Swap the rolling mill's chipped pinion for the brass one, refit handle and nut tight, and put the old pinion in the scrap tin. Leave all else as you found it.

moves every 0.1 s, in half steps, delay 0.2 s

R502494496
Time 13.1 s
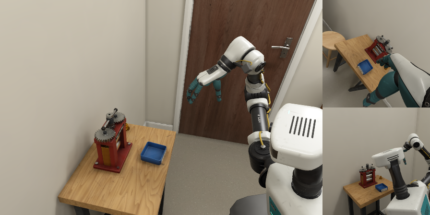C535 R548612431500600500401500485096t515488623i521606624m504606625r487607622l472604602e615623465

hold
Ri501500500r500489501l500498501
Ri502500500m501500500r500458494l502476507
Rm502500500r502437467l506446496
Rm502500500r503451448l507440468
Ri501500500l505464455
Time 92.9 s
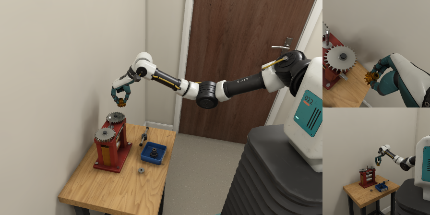C535 R458636465500600500400500503013t514532624i524563626m505558624r490543556l478542551e555619451

R490434411500502500500
R486448403500504500500
R487468398t501516494m501495498
R487488398500502500500
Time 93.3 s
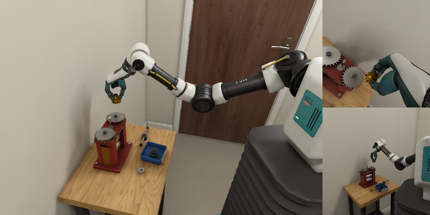C535 R456624447500600500400500505013t514532624i524563626m505558624r490543556l478542551e548616437

R489506414500502500500
R493520443
R499520471
R502510489
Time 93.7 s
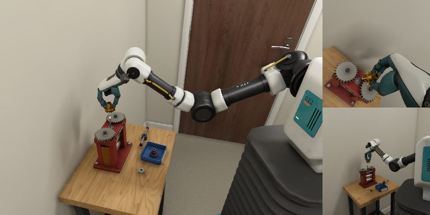C535 R453627431500600500400500506013t513532623i524563626m506558624r490543556l478542551e546617424

hold
hold
hold
hold
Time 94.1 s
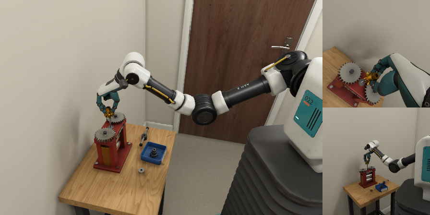C535 R453628431500600500400500506013t513532623i524563626m506558624r490543556l478542551e547618423

hold
R502496499
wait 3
R502496499500504500500
R506498501500510500500
R506502501500510500500
R506506501
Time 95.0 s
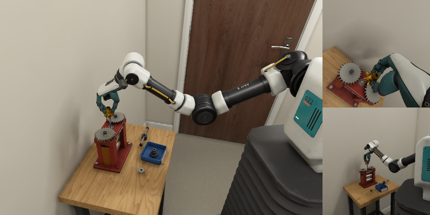C535 R453628431500600500401500511013t513532623i524563626m506558624r490543556l478542551e547618422

R503508498500502500500
R503508498500502500500
R503508498
R503508498500502500500
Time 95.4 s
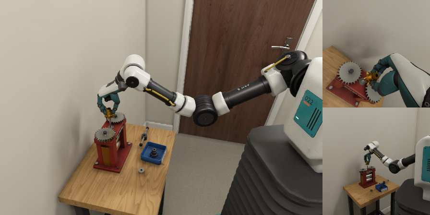C535 R454630431500600500401500512013t513532623i524563626m506559624r490543556l478542551e547619422

R503508498
R503508498500502500500
R503508498502502499500t502516495m499494496
R503508498
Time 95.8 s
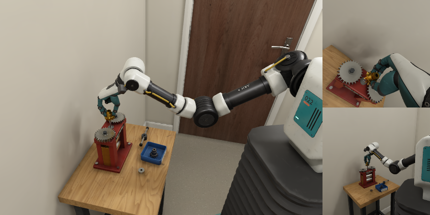C535 R453633431500600500401500514013t513532623i524563626m506559624r490543556l478542551e548620422

R503508498500502500500
R504506499
R504506499501502502500
R504506499501502502500
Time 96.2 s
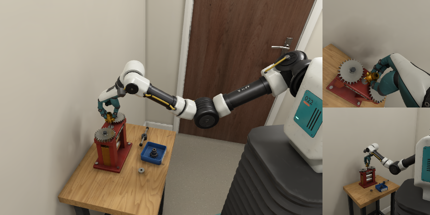C535 R454635431500600500401500515013t513532623i524563626m505558623r490543556l478542551e549621422

R503508498500502500500
R502508499
R502508499500502500500
R504508499
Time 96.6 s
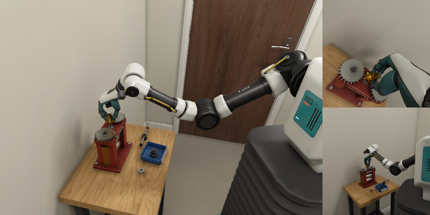C535 R454638431500600500401500516013t513532623i524563625m505558623r490543556l478542551e550623421

R504508499
R502508499
R502508499
R503508498
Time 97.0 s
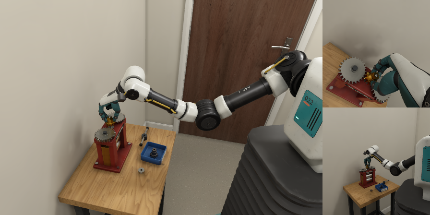C535 R454640431500600500401500517013t513532623i524563625m505558623r490543556l478542551e551624421

R503508498
R502508499
R503508500
R504508499
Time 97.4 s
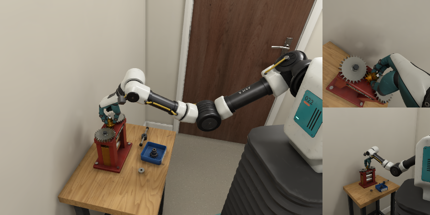C535 R454643431500600500401500517013t513532623i524563625m505558623r490543556l478542551e551624421

R503506498
Ri498488496m500495498
R502496499500500500500
hold
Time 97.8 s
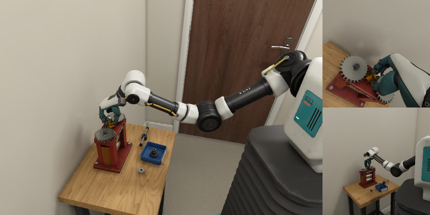C535 R454644431499600500401499517013t513532623i524563625m505558623r490543556l478542551e552625421

hold
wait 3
R503496498502500499500t502515495
Rt501507498i499494498m500498499
Rt500499500i500501500m500501500
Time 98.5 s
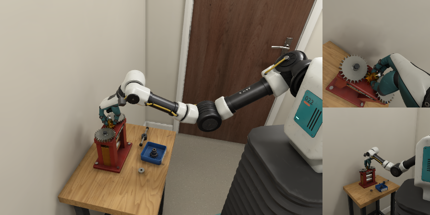C535 R454644431500600500401500517013t513532623i524563625m505558623r490543556l478542551e552625421

Rt500498500i500502500m500502500
Rt500496500i500504500m500504500
Rt501493500i500507500m500509501r500498502l500499502
Ri500508500m500509502r500499504l500499503
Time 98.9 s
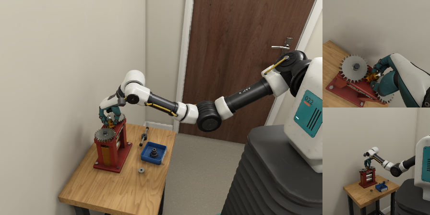C535 R454644431500600500401500517019t513529624i524565625m505561623r490543556l478542551e552625421

Rt502496501i500505500r500497504l501498506
Ri500501500m501503501r500499506l500499504
R502488499t501497500i500501500m501504500r500500504l500500503
R502476499r500500504l500500502
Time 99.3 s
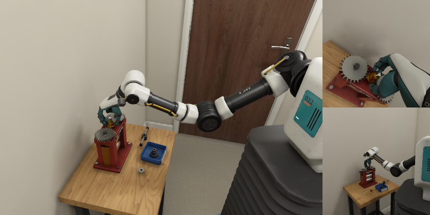C535 R454644431500600500401500517033t514523624i524572625m506570625r490540561l478540556e552625421

R502462499t500498500
R504452499r500500502
R504448499l501500501
R503446498r500500501
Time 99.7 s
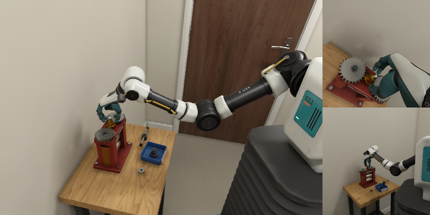C535 R454638431500600500401500517038t515521624i524573625m506573625r490540565l478540558e550623421

R512450506
R527452520l500499501
R547464540
R565480559
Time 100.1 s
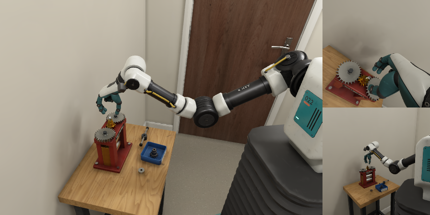C535 R456628433500600500401500517038t514520624i524573625m506573625r490540566l479540559e548620423

R578494569
R582504571499502498500
R578518567
R573536563500502500500
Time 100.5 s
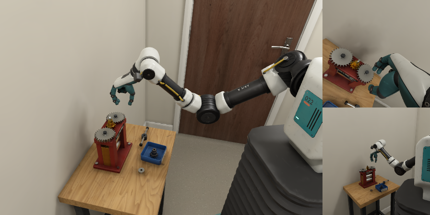C535 R470627447500600500402500518038t515520624i524573625m506573625r490540566l478539560e557627439

R561558552500502500500
R545578539
R530592525
R521602515500502500500
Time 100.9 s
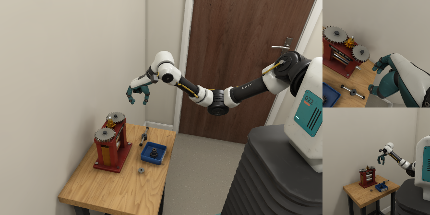C535 R484641460500600500402500519038t515520624i524573625m506573625r490540566l478539560e575632459

R514604509
R511606505500502500500
R508602504500502500500
R505600504
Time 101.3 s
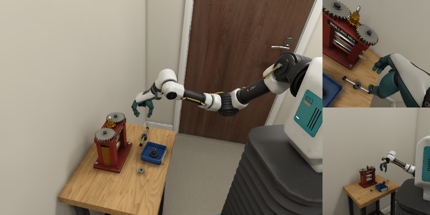C535 R486661462500600500402500520038t515520624i524573625m506573625r490540566l478539560e586638460

R503588500
R503566498
R503540498
hold
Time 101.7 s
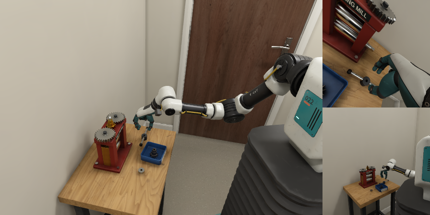C535 R487680462500600500402500521038t515520624i524573625m506573625r490540566l478539560e590642454

R502500499
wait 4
R499496498
hold
hold
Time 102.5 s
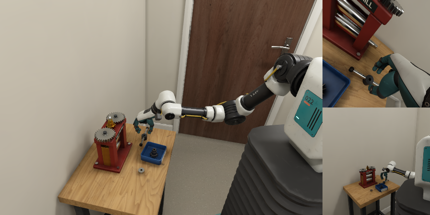C535 R486682462500600500402500521038t515520624i524573625m506573625r490540566l478539560e590643453

hold
R502506499
R503516498
R503524498
R503526498
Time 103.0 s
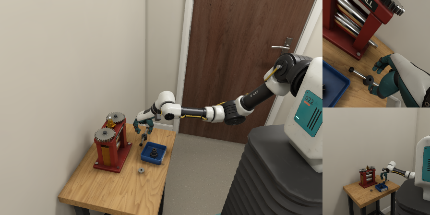C535 R486684462500600500402500521038t515520624i524573625m506573625r490540566l478539560e590643453

R502522499
R502516499t500505500i500495500m500495500
Rm500490500
Rt500505500i500495500m500496500
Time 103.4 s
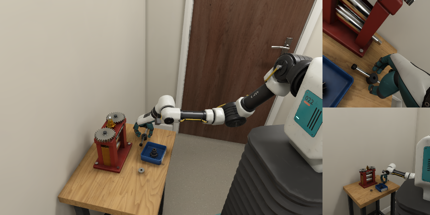C535 R487689462500600500402500521032t515523624i524570625m506570625r490540566l478539560e591644451

Rt500504500i500495500m500495500
Rt501500500i499500500m499500500
Rt501509498i499496499m500495499r500500499l500500499
Rt502521493i498490497m500490496r500500497l501500497
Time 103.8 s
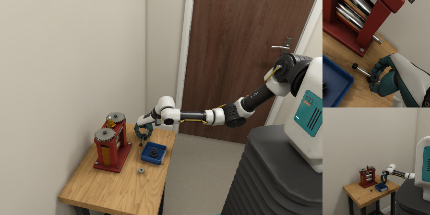C535 R487689462500600500402500521025t515526624i524566625m506565625r490540566l478539560e591644451

Rt503533487i498483495m499484493
R502492499t503527490i498485495m499486494r500500497l501501497
R502484499t502524492i498487496m500487495r500500497
R502476499t502522492i498488496m500489495r500500497l500500498
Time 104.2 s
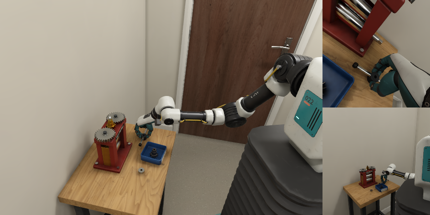C535 R487689462500600500402500521020t515529624i524565625m505563625r490540563l479539556e591644451

R502470499t502521493i499489497m500490496r500500497l500500498
R502454499t502520493r500500497l500501498
R502434499t502519494i498490497l500501498
R500412497i498490497m500491496r500501498l500501498
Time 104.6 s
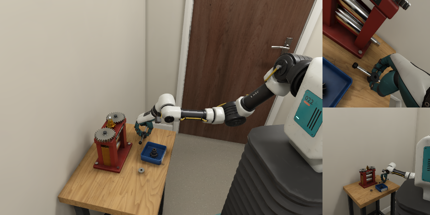C535 R487682462500600500402500521020t515529624i524565625m506563625r490540559l479540553e591643453

R499396496
R497384492t501518494l500501499
R495382494r499501499l500501499
R493384490i498491497
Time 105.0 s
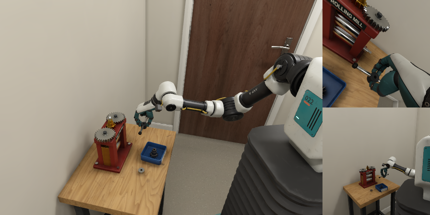C535 R486664462500600500402500521020t515529624i524565625m506563625r490541557l478541552e587639459

R489384485r500501499
R482386479500502500500
R473392470
R458406459
